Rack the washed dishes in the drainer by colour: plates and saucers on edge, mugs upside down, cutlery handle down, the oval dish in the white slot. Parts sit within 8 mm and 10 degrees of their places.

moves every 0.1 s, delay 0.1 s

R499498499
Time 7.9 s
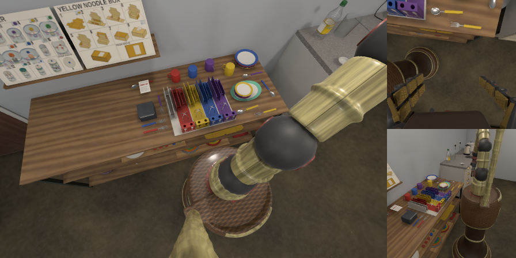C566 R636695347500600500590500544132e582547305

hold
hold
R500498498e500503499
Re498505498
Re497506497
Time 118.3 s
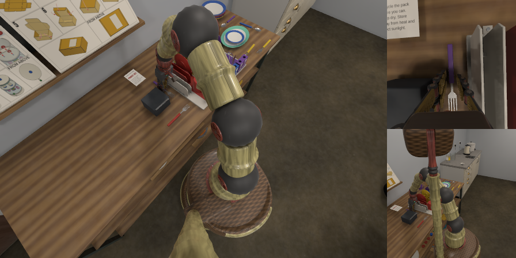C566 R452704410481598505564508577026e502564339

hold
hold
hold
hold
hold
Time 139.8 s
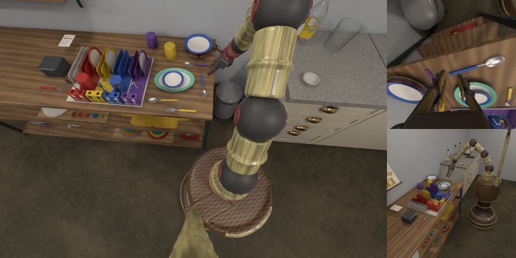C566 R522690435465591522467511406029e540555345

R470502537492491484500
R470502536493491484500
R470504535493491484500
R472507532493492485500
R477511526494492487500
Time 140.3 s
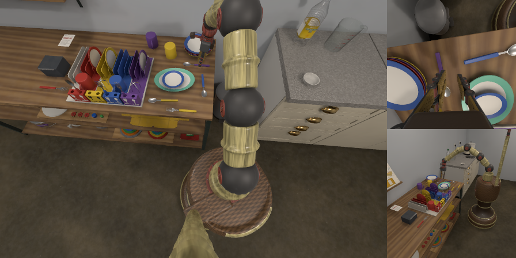C567 R507692454490599505485503401029e524574361

R487508514497495492500
R495501504
R500496498
hold
R500501499
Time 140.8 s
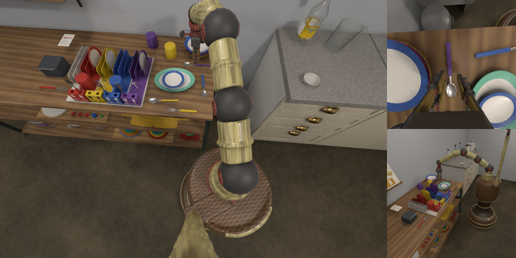C567 R502694460500600500491500400029e520581365

R501509501
R502515501500499500500
R503517501
R502514501
R501512500
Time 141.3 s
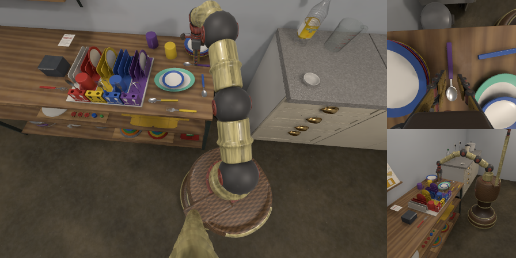C567 R503701461500600500492500400029e520585367

R500508499
R500504498
hold
hold
hold
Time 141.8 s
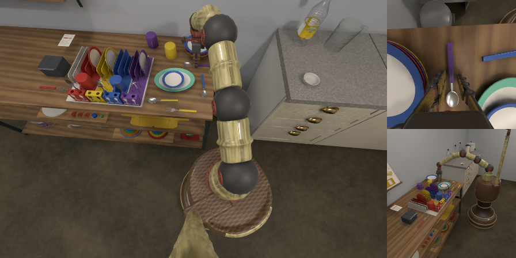C567 R503704461500600500492500400029e520586368

R500498499501500500471
hold
hold
hold
hold
hold
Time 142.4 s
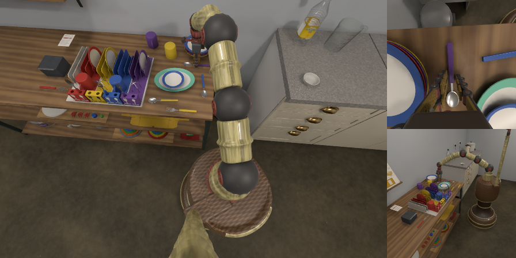C567 R503704461500600501492501400017e520586368

hold
hold
hold
hold
R500491497499498499500
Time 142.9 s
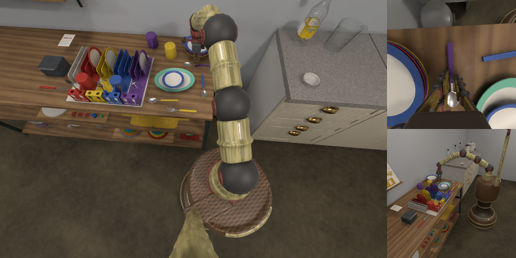C567 R503704461500600501492501400013e520586368

R500480495498496497500
R500471492496493494500
R501470485493489491500
R501473480491486490500
R502475479490485489500
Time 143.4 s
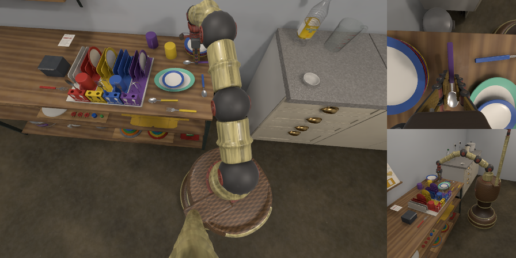C567 R504694457509599494504494400013e517582366

R501475480490484489500
R502475479490484489500
R502475479491485489500
R502475478490485489500
R502475479490485489500
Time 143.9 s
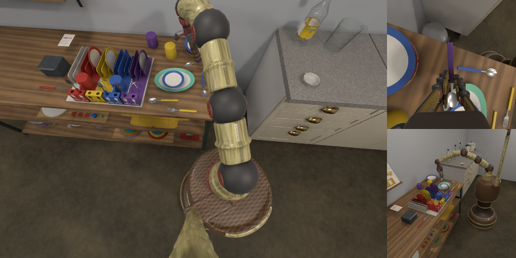C567 R505682447530594485527476407013e511579362

R502476480490485489500
R501481484492488491500
R501489490
R501496496498498498500
hold
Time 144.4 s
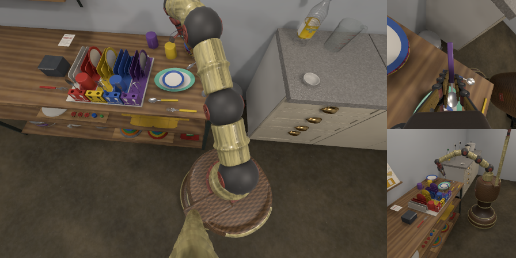C567 R506674440546587481540461417013e507577360

hold
R500495496498497498500
R500490492496494496500
R500488490495492495500
R500488490495493495500
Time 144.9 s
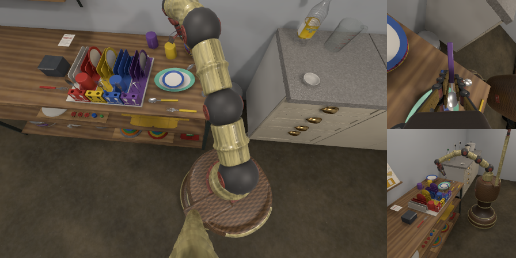C567 R505672438550584480543456421013e505576359

R501492493497496497500
hold
hold
hold
hold
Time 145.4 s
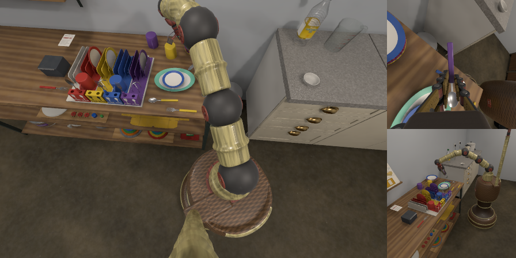C567 R506670437554582480545451425013e504576358

hold
R501499499
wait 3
R499489491496494496500
R497480483492488492500
R494476479490484490500
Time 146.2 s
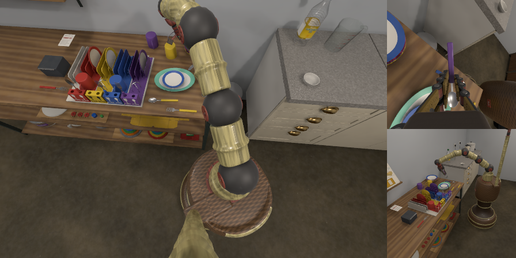C567 R506669436555581479546449427013e503576358

R493478479490485490500
R492481481490485490500
R491482481489486490500
R489483481489486490500
R488485481489486490500
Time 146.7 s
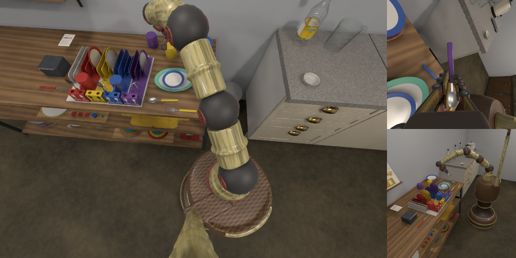C567 R501658425575565485552428454013e494570350

R486486482490485490500
R485487483489485490500
R484489484489486490500
R484491484489486490500
R483491485490486490500
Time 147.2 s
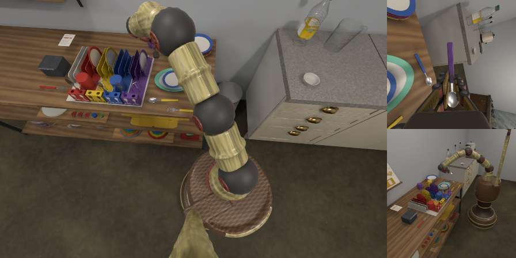C566 R494653418587550494548415479013e487569344

R482492485490486490500
R482493486489486490500
R482494487489486490500
R481494488489486489500
R481495487490486489500
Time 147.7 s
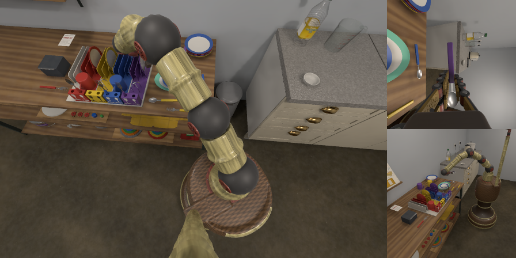C566 R485649411594534509533406507013e479569337

R480497488490486489500
R480497488490487490500
R480497489489487490500
R480497489489487489500
R480497489490486489500
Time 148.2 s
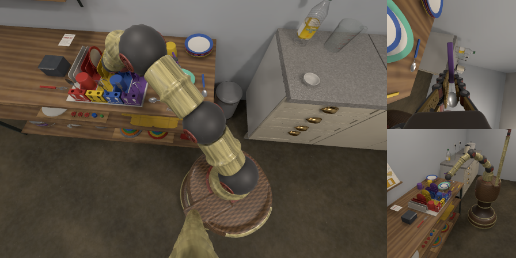C566 R473648404594518530508406532013e470570329

R480498489490486489500
R480498489490486489500
R479498489490487489500
R479498489490487488500
R479498489490487488500
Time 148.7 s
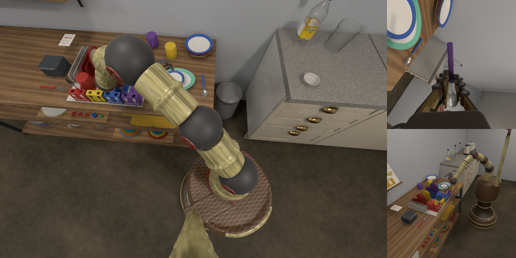C566 R463648400588507548482413546013e465570323

R479499489491486488500
R479499489491486488500
R479499489491487488500
R478499490491487488500
R477500490491487488500
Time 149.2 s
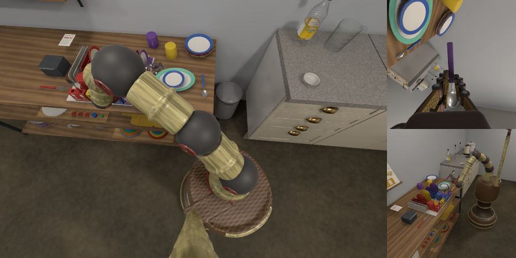C566 R450648394573498568450430551013e460569313

R477501490491486488500
R477502489492486487500
R477502489492487487500
R477504490492487487500
R476504490492486487500
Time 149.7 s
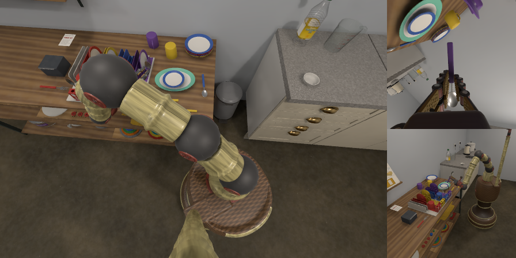C566 R438650389554495584425452545013e458568305

R476505490493486487500
R475505490493486487500
R475507491493486487500
R475507491494486486500
R475508490494486486500
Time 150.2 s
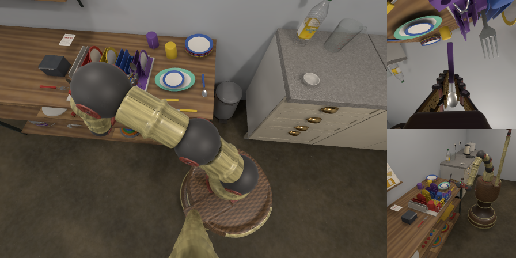C566 R424653384531496595407477529013e456567299

R475510490494486487500
R480515492495487488500
R487519495496489490500
R495514497498493494500
R499504499
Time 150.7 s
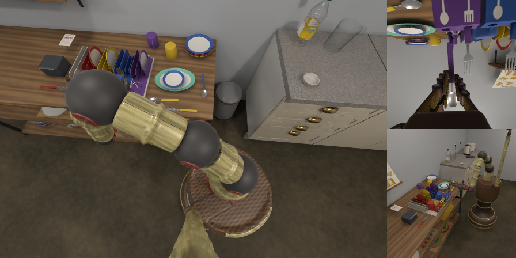C566 R414660381511499599401498511013e455568297

hold
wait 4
R502498500
hold
hold
hold
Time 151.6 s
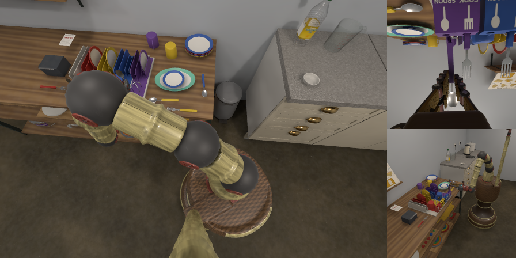C566 R414662380508500600400500508013e455569297

R505502500499500500500
R508506499498500500500
R507507499
R504505499
R502505500
R501508500
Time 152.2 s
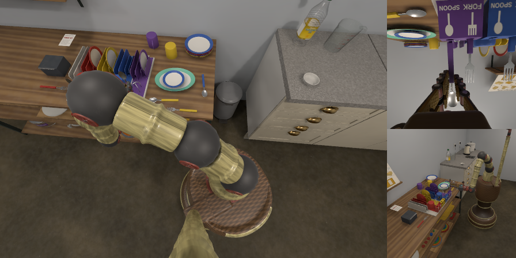C566 R416665380508502600400500508013e454569298

R501517500
R501526499
R502531499500499500500
R501529499
R502523499
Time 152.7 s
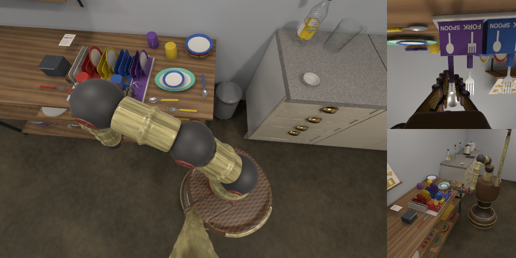C566 R416677380508501600400500508013e448580300

R502515499
R502507499
hold
hold
R501499500500500500513
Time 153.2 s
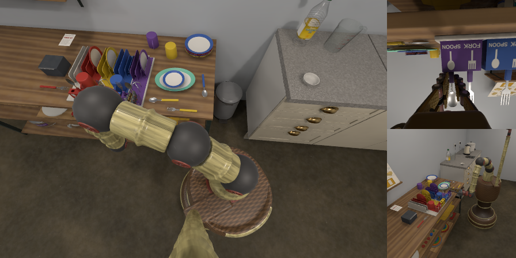C566 R416683380508502600400500508013e446584300

Re494501502
hold
hold
hold
hold
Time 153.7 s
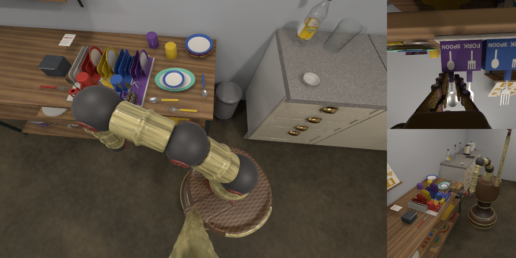C566 R416683380508501600400500508018e446584301

hold
hold
R502498498
R501498487499501501500
R501498475497503502500
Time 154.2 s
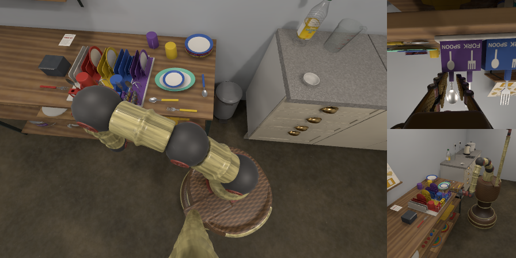C566 R416683379508502600400500508026e445584299

R503498472494507505500
R507499478491511508500
R512498487489514511500
R517499491488515511500
R519499493487514511500
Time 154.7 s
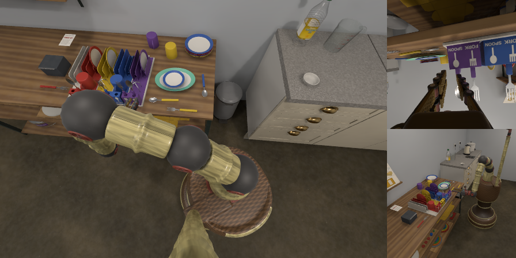C566 R420684369525518595404490527026e448576293

R519499494488513511500
R519499496488513512500
R520500498488514511500
R520501500488514512500
R519502502488513512500
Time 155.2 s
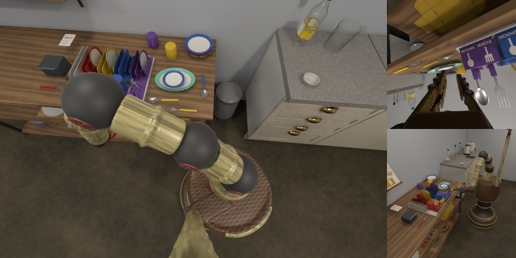C566 R428684368538541583415481549026e454567295

R519502504488512512500
R518502506488512512500
R517503507488512512500
R516503508488513512500
R516503508489512512500
